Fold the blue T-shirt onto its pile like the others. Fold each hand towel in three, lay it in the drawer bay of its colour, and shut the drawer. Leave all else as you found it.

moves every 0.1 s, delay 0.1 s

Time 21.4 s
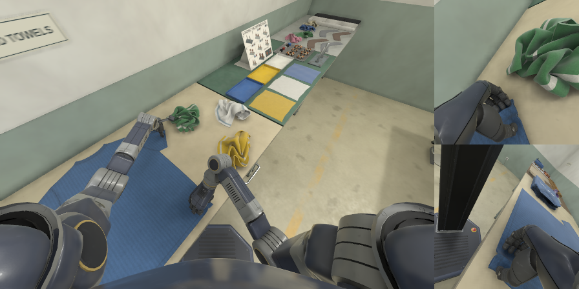C555 R484667289499600499436499424032t515523624i521570625m504570625r488569622l472571609e539633251 L416667394499600501532501405033t514479625i521431625m504431625r488431622l472429609e413610290 E500554

Rt503532489i499484496m500493498r500497500 Lt501493498i500504499m500502499r500506500l500505500
Rt503532487i499483495m500491498 Lt502480494i500512497m500507498r500508500l500507500
R501501499t502518492i500487496m500492498r500495500l500495500 Lt503471490i500515495m500509497
R501501499501500500500t501507498i500492498m500496500r500495500l500495500 Lt502481494i500509498m500506499
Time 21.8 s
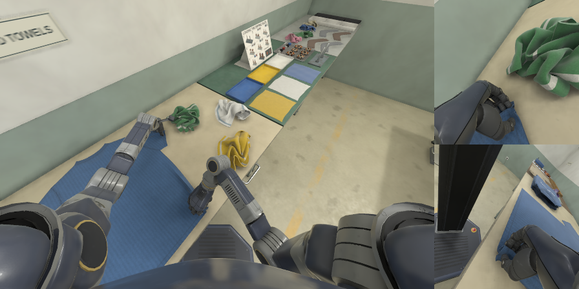C555 R484668288500600500435500424002t517545618i520561623m504563623r488566622l472569609e539633250 L416668393499600501532501405012t515465622i521439623m504436624r488437622l472435609e414610290 E500554

Rt500501501i500495500m500498501r500495500l501495500 Lt501496499i500502500r500503500l501503500
Rt499498502i500496500r500496500l501496500 Lt501502502i500501501m500500501r500503500l501503500
Rt499496502i500497500m500499501r500497500l500496500 Lt500504502i500500501m500500501r500503500l500504500
Rt499495502i500499500r500497500 Lt500505502r500503500
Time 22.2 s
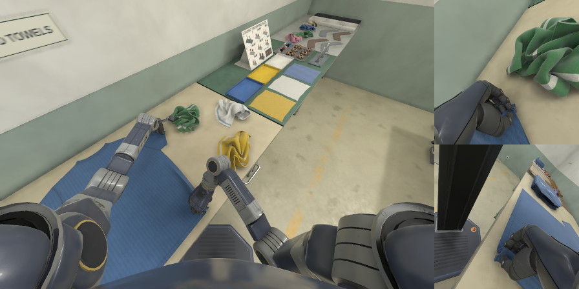C555 R484668288499600500436500424004t516542621i520560624m504561624r488560622l473562609e540633250 L416668393499600501532501405004t516460621i521442624m504440624r488441622l473439609e414610290 E500554

Rt500495502l500498500 Lt500504502i500499501m500501501r500503500l500503500
R501502499t500498501 Lt500502501i500500501
R500502497t501510497i500494499m500497500 Lt501490497i500506499m500504500
R498502495t503523490i500488496m501494498r500499500 L501503498t503476490i499513495m500507497r500502500l500501500
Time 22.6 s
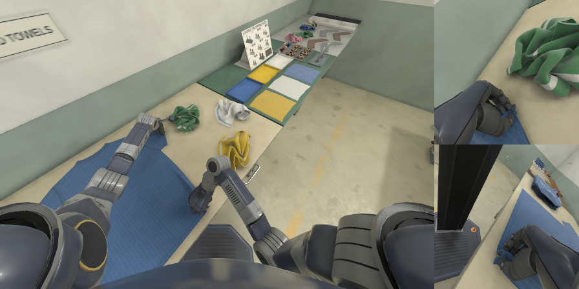C555 R483668288499600500436500424007t516538623i520558624m504560624r488558622l472559609e540633250 L416668393499600501532501405007t515464623i521443624m504441624r488444622l472442609e414610290 E500554

R497502494t504528485i500485494m501492497l500499500 Lt504471485i499516493m500509496l500502500
R497502494t504528485i499485494m500493497r500498500l500498500 L501503498t504472486i499516493m500508497r500502500l500502500
R498502495 Lm501508497r500502500l500502500
Rt503528485i499484493m500493497r500498500l500498500 Lt504472485i499517492m501508497r500502500l500502500
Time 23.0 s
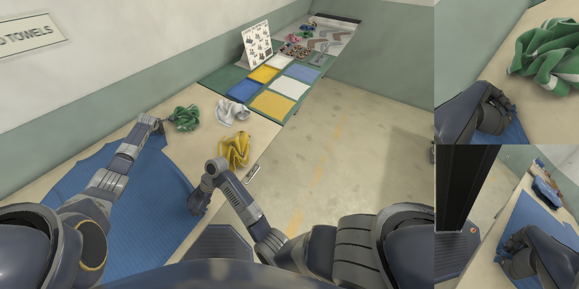C555 R482668286500600500435500424001t516541622i520557624m504557623r488556622l472558609e540633249 L415668394499600501532501405000t516459622i521444624m504444624r488446622l472444609e413610290 E500554

R500503499i500483493 Lt504471485i498519492m501509497r500503500l500502500
Rt504528485m501492497 Ll500502500
R501502499r500499500l500499500 Li493515494m500509496l500502500
Rt504529485 Lt504472485m500510496r500502499l500502500
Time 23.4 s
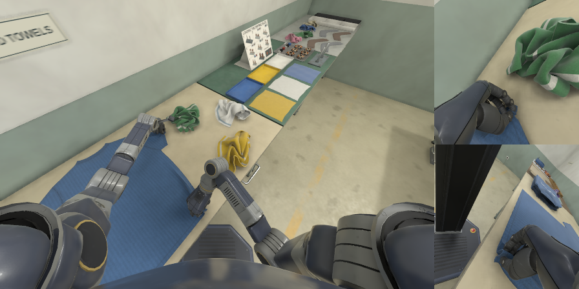C555 R482668286500600500435500424001t515541622i519557624m504557624r488555622l472556609e540633249 L415668394499600501532501405000t516457621i527449623m504445624r487448622l472447609e413610290 E500554

Li495516493
Ri501482493m500492497r500499500 L500504498r500502500
Rl500499500 Lt508471485i500518491m502511495l500501500
Rt504530484m500491497 Li497517492r500502500
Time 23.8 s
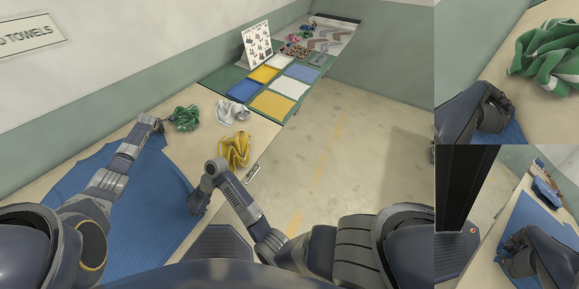C555 R482667286499600500435500424001t517541622i522557624m504557624r488554622l472556609e540633249 L415668394499600501532502405000t513457621i523449624m503445625r487450622l472448609e414610290 E500554

Rr500499500 Lm501511495
Ri496482492m501491496l500499500 Ll501501500
Rr500499500 Li499519491m501512495
Ri497481492 Lt508471484i500519491
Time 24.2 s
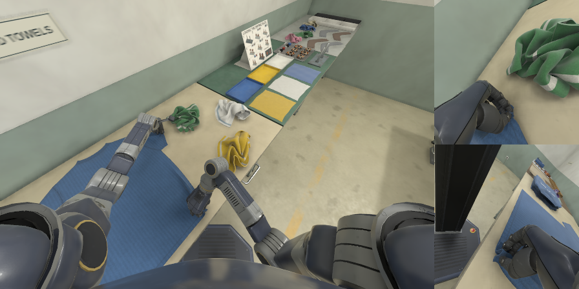C555 R482667286499600500435500424000t517541622i521557624m504556624r488553622l472554609e540633249 L416667394499600501532502405000t511456622i519448625m504445625r487451622l472449609e413610290 E500554

hold
Lt507470484r500501500
hold
Ll500501500
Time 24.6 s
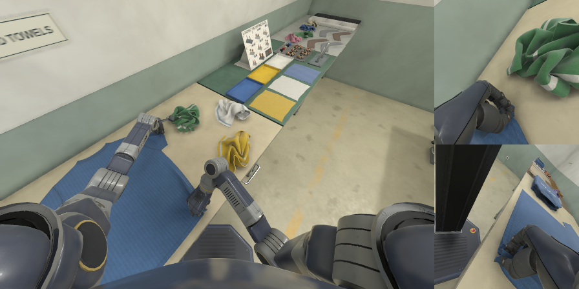C555 R482667286500600500436500424000t515541622i517557624m504555624r488552622l472554609e540633249 L415667394499600501532502405000t513456622i521448625m505445625r487452622l473450609e413610290 E500554

Lm500513494
hold
Li498519491
Lt507470483
Lr500501500
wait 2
R500501499501500499500 L500498497500500499500
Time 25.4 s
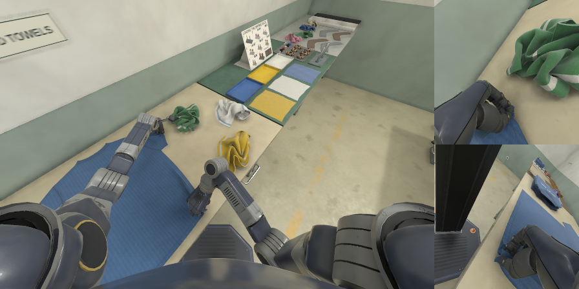C555 R482667286499600500436500424000t515541622i517557624m504555624r488552622l472554609e540633249 L416667394499600501532502405000t512456622i521448625m504445625r487453622l473451609e413610290 E500554

R500500498501500498500 L499490496501500498500
R499497497502500498500 L497478495502500497500
R498495497504500497500 L496469492503500497500
R498494496504500496500 L493468489504500496500
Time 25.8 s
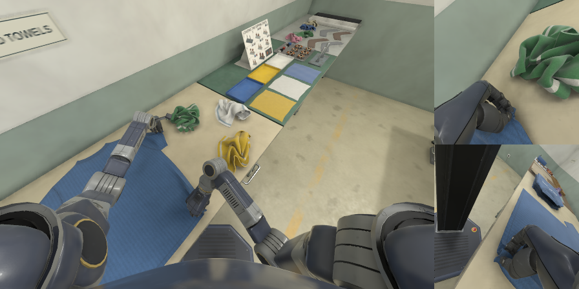C555 R482667284502600503436503424000t515542622i517557625m504555624r488552622l472554609e540633248 L415661392502600503532502405000t512456622i521448625m504445626r487453622l473451609e412611287 E500554

R498493495504500497500 L490470488504500496500
R498494495504500497500 L488473486504500496500
R497495495504500497500 L487474484504500496500
R497495494505500496500 L485476481504500496500e489504481
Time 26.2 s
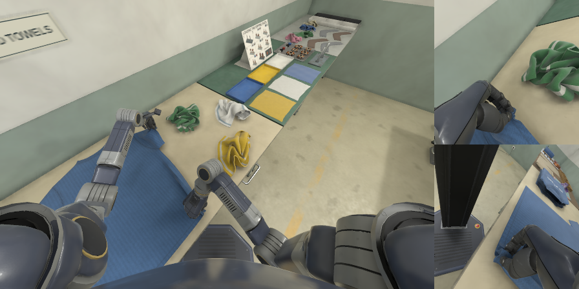C555 R480664283508599509436512424000t515542622i517557625m504555624r488552622l472554609e540633249 L410648387508599510532507406000t512457622i521448625m504445626r487453622l473451609e408613280 E500554

R497495493505500496500 L484479479504500496500
R496496493504500497500 L483481477504501496500
R496496493504500497500 L483483477505501496500
R496497493504500497500 L483486477504500496500
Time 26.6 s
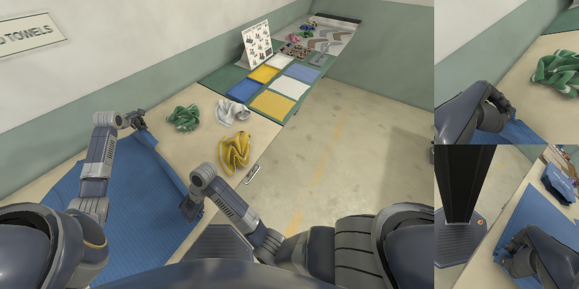C555 R479662281513598515437520425000t516542622i517557625m504555624r488552622l472554609e539633249 L403639378514598516532511406000t512457622i521448625m504445626r487453622l473451609e405616271 E500554

R496497493504500497500 L482488476504500496500
R495497493504500497500 L481489475505500496500
R495497493504500496500 L480490474504500496500
R495498493505500496500 L480491474504500496500
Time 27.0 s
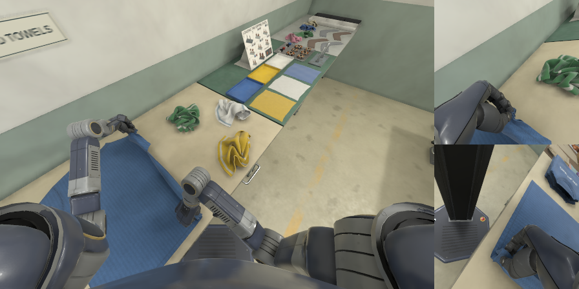C555 R477661279518596521438528427000t516542622i517557625m504555624r488552622l472554609e538633249 L394634367520595523533516407000t512457622i521448625m504445626r487453622l473451609e405620261 E500554

R496499493505500497500 L479492475505500496500
R496499493504500497500 L479495474504500496500
R496499492504500497500 L480497474504500496500e503503483
R495500493504500497500 L480500474505500496500e504504483
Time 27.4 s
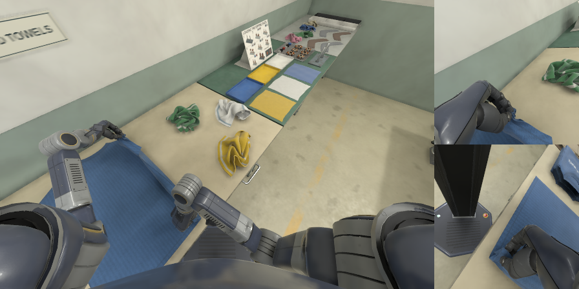C555 R474660276524593528440536429000t516542622i517557625m504555624r488552622l472554609e536632249 L385631357526592530535520408000t512457622i521448625m504445626r487453622l473451609e407623254 E500554

R495500493504500496500 L479501474505500496500
R495500493505500496500 L479502474505500496500
R495500493505500497500 L480503474505500496500
R496500493505500496500 L480505474505500496500
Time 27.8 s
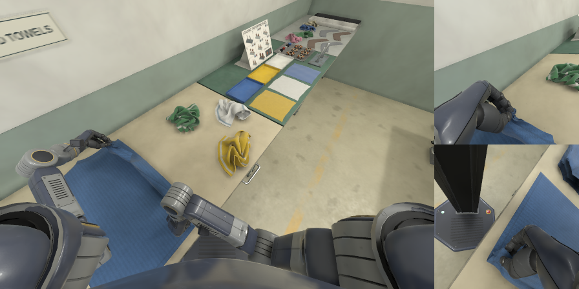C555 R472660274529589534442545432000t516542622i517557625m504555624r488552622l472554609e534632249 L375632346531587537536525410000t512456622i521448625m504445626r487453622l473451609e410625247 E500554

R496501493505500496500i503480492 L480508474505500495500
R496501493505500496500 L480510475505500495500
R496502494505500496500 L480512475505500496500
R496502494505500496500t504531483m500492497r500499500l501499500 L481515476505500495500
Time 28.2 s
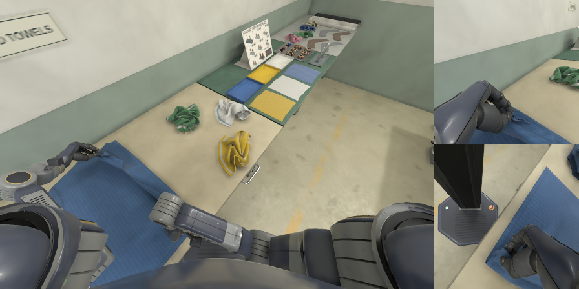C555 R470660271535584541446553435000t516541622i518557625m504555624r488552622l472554609e531631250 L366636335537582544538529412000t512456622i521448625m504445626r487453622l473451609e412626243 E500554

R496503493505500496500 L482516477506500495500
R496503493506500495500i502480491 L483518478506500495500i499519491
R496504494506500495500t504532483 L484520479506500495500
R497505495506500495500 L486524482507500495500
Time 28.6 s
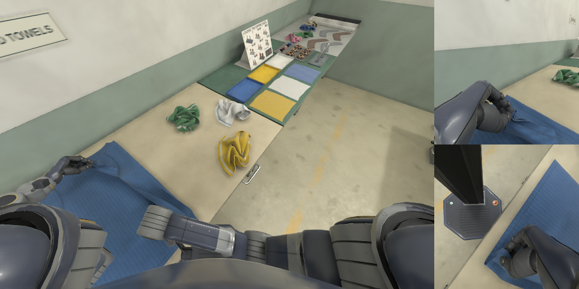C555 R468661269541578548450563440000t516542623i516557625m504554624r488551622l473553609e528630249 L358644325544574551541534415000t512457622i520449625m504445626r487453622l473451609e412626242 E500554

R498505495506500495500 L487527485507500494500t508469483m501513494
R498505495507500494500i504479491m501492496r500499500l500499500 L491529487507500494500
R499505496507500494500 L494529489507500494500
R500504498506500496500 L496525493506500495500
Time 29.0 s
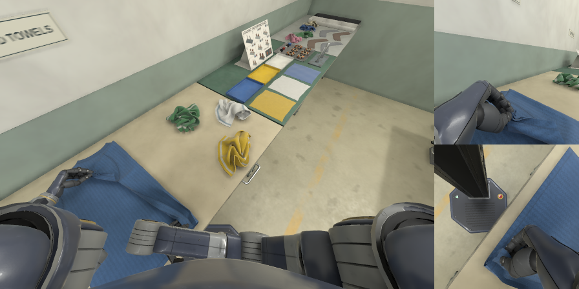C555 R467664268548569555456573447000t516542623i516557625m503554624r488551622l473553609e525629249 L353656320550564559544539419000t512457622i520449625m503446626r487453622l473451609e408624243 E500554

R500502498504500497500 L498518496504500496500
L500509498502500498500i499519491
R501500499 L501502499
hold
